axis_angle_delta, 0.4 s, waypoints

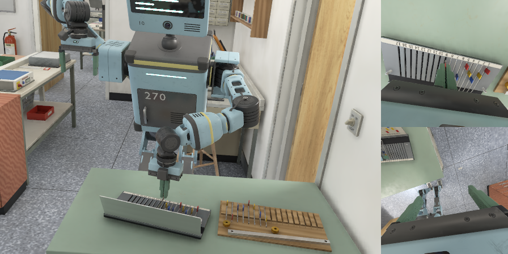R 365 -293 1171, 0 0 -100, 0 -100 0, 110. L 542 75 804, 1 -1 -100, 15 99 -1, 2. Base. Camera 1640 227 1477, -93 -7 -35, -10 99 8

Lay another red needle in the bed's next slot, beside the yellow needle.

right position: 0.0 0.0 0.0
left position: 0.0 0.0 -0.4; rotation: -0.14 -0.99 0.06 1.2; gripper: 0.0
base: 0.0 0.0 0.0
